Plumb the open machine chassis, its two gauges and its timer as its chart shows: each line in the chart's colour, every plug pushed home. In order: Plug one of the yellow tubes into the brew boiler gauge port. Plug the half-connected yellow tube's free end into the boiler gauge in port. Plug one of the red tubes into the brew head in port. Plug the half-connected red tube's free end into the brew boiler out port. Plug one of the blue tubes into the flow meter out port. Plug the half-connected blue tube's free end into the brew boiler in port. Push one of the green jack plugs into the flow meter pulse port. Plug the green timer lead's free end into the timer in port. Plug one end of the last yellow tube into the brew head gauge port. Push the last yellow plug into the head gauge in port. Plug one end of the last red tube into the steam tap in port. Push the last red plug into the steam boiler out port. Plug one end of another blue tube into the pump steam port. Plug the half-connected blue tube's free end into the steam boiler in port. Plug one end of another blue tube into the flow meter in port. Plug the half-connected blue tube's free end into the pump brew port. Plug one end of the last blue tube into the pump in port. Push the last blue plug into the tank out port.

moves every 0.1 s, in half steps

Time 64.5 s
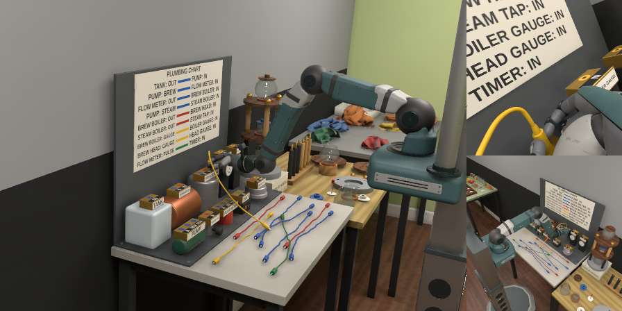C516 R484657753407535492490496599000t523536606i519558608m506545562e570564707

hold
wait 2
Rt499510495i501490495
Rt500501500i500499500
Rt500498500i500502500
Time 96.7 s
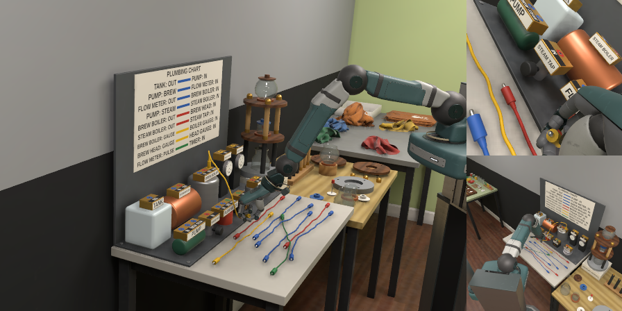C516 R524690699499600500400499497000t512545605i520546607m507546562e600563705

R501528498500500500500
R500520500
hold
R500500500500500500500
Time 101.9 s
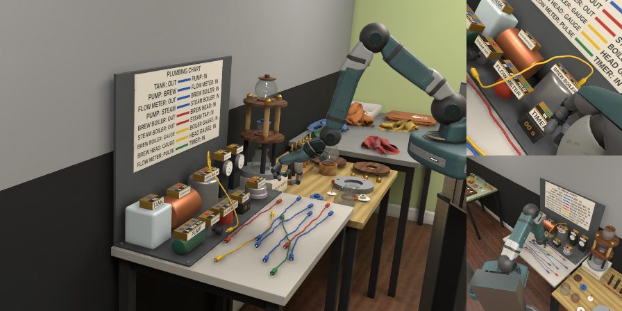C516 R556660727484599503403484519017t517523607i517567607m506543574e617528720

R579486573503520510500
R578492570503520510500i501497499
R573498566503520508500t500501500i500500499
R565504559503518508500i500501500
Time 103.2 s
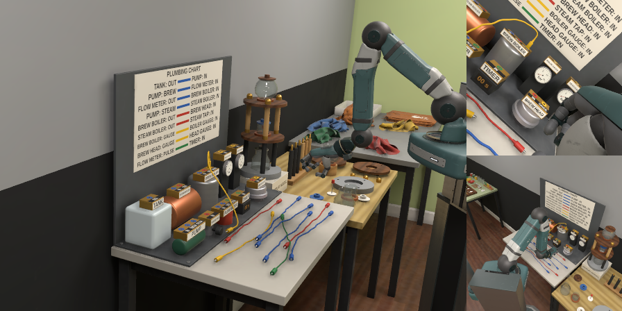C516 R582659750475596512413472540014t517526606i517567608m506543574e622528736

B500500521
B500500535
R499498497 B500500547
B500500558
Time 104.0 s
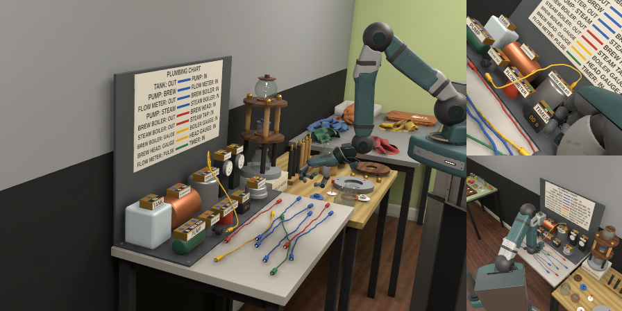C516 R575659715473596504405472513014t517526606i517567608m506543574e618528713

B500500581
B500500579
B500500576
B500500569
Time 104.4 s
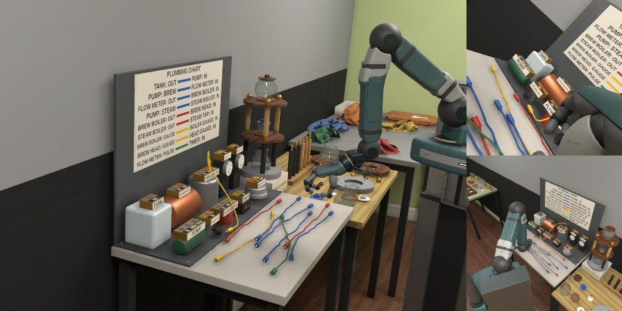C516 R578659687473596498404472492014t517526606i517567608m506543574e620528695

B500500561
B500500551
B500500539
B500500527
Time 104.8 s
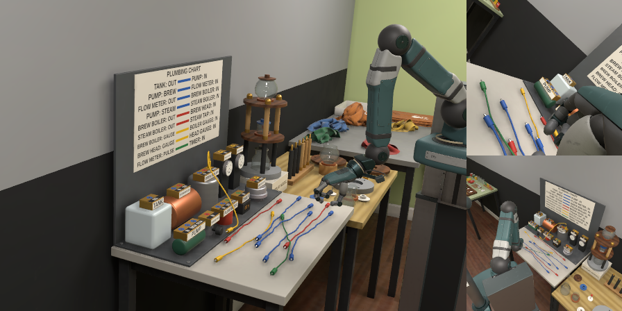C516 R583659669473596493407472477014t517526606i517567608m506543574e623528683

B500500514
R499500502 B503500504
B511500500
R498500499 B522500499
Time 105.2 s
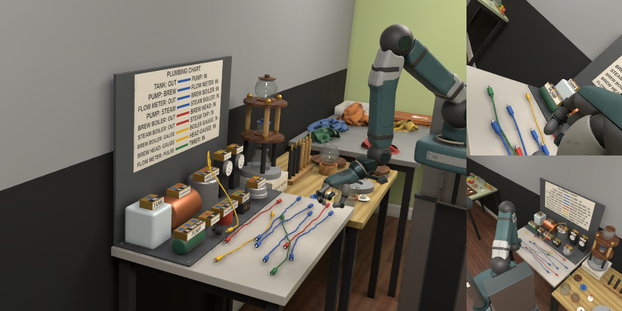C516 R583658666473596493407472475014t517526606i517567608m506543574e623528680

B533500500
B543500500
B551500500
B559500500
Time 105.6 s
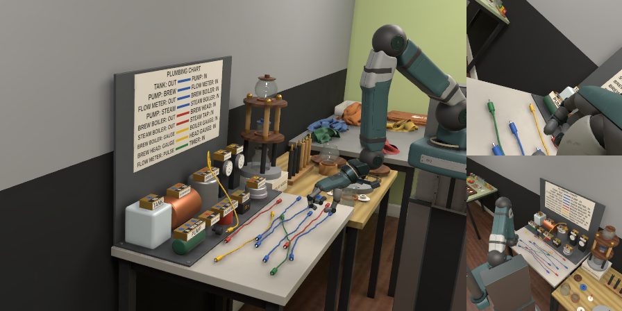C516 R573658652473596493407472475014t517526606i517567608m506543574e613527667

B565500500
B569500500
B570500500
B570500500
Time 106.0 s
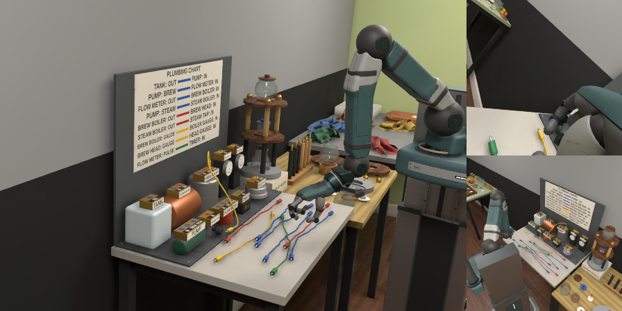C516 R556659630473596493407472475014t517526606i517567608m506543574e597527645

B569500500
B566500500
B560500500
B553500500
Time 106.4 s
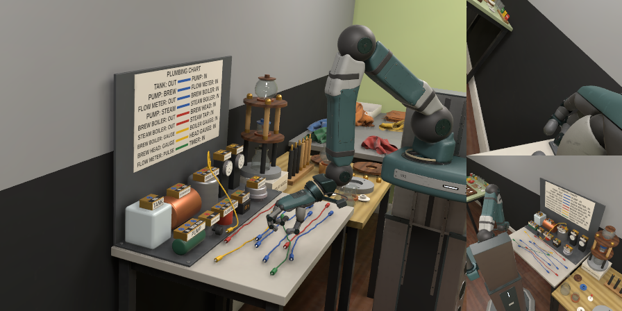C516 R539659608473596493407473475014t517526606i517567608m506543574e580527623

B545500500
B535500500
B525500500
B513500500
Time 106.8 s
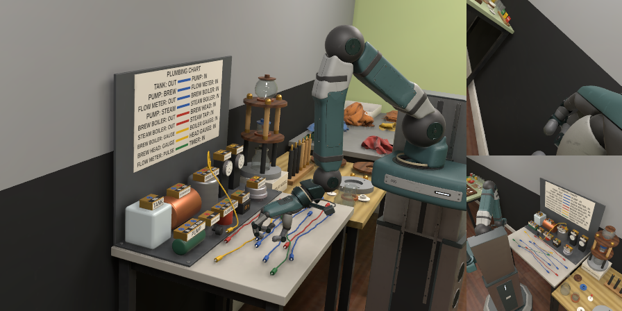C516 R530659595474596493407473475014t517526606i517567608m506543574e571527611

B504500497
B500500489
B499500477
B500500464
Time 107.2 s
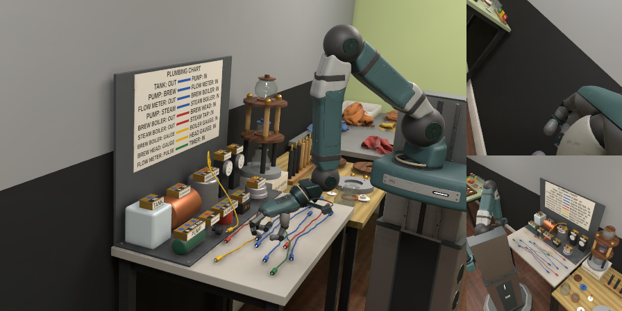C516 R528658598473596494407472477014t517526606i517567608m506543574e569527612

R497500501 B500500453
B500500443
R499500502 B500500434
B500500427
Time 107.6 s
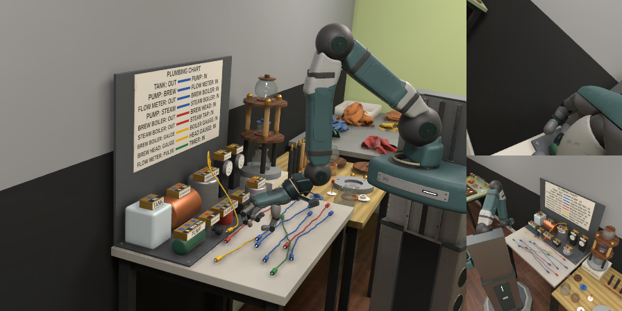C516 R523658617472596498404472492014t517526606i517567608m506543574e566527624

B500500422
B500500420
B500500419
B500500420
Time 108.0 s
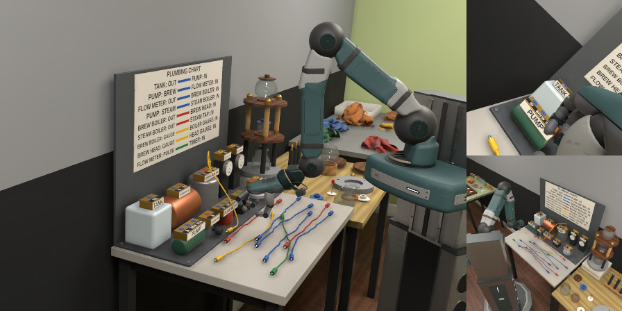C516 R521658645473596504405472514014t517526606i517567608m506543574e564527642

B500500422
B500500427
B500500434
B500500443
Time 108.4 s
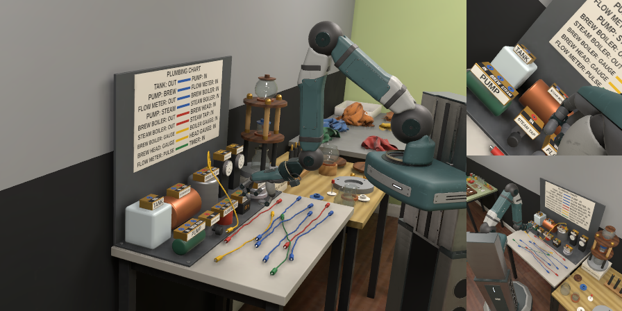C516 R525658671474596510410472534014t517526606i517567608m506543574e567527659

B500500453
B500500464
B500500477
R501500498 B500500489
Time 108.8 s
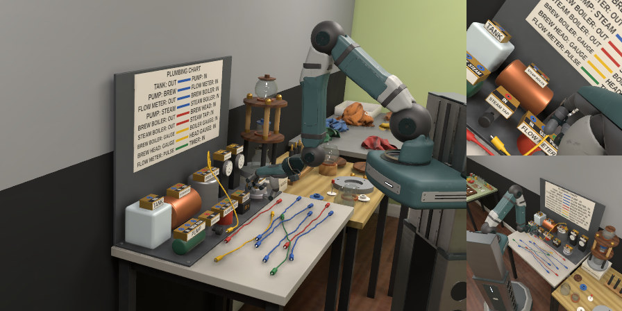C516 R529658684476596513414472544014t517526606i517567608m506543574e569527667

hold
hold
R500500500
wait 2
R493512502
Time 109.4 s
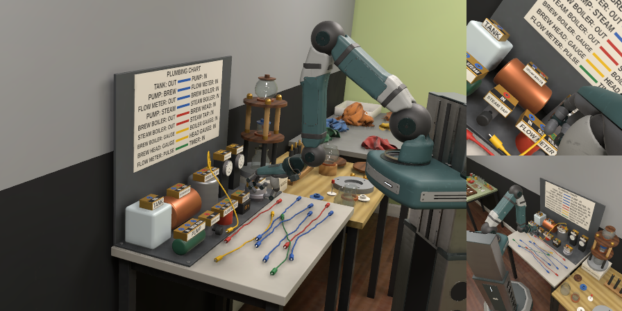C516 R529659684476596513415472544014t517526606i517567608m506543574e569527667

R483528504502498501500
R470550506
R461562507501496503500
R459564508
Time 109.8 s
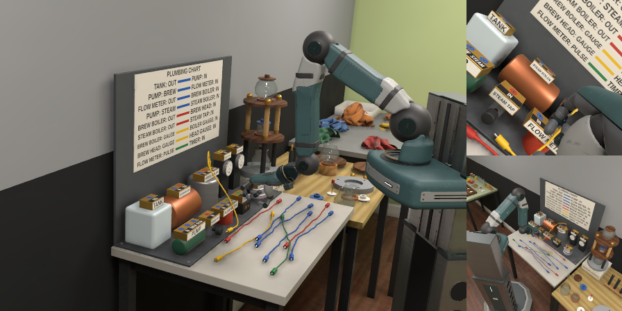C516 R524668685475596513414471542014t517526606i517567608m506543574e563537669

R463560507502496501500
R466558506502496501500
R466554506
R467552507501498503500
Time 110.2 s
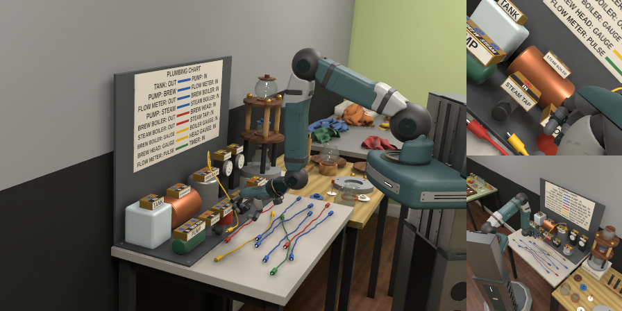C516 R516680686474596514413471540014t517526606i517567608m506543574e557549671

R470548506501498503500
R477536504501498503500
R484524502
R493512502
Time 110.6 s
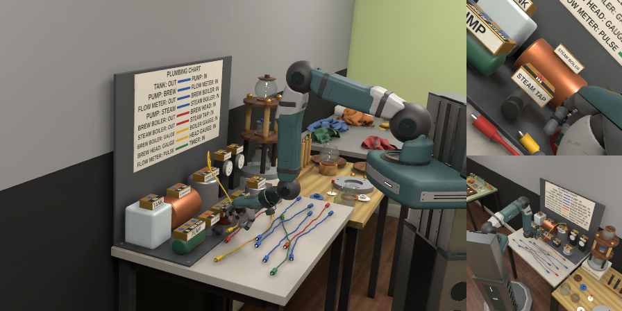C516 R511688687473595514413469539014t517526606i517567608m506543574e554558671

hold
hold
hold
hold
R495508502
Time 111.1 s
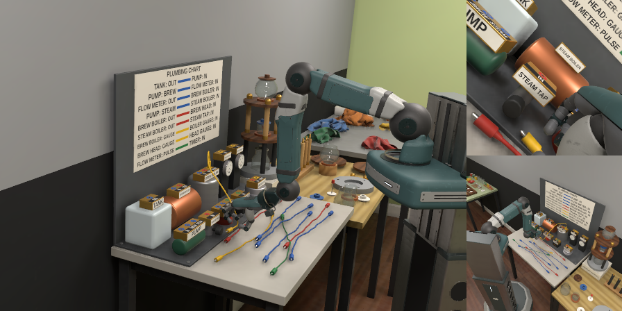C516 R511688688472595514413469539014t517526606i517567608m506543574e554559671

R487518506
R484524509
R486522508
R492520505
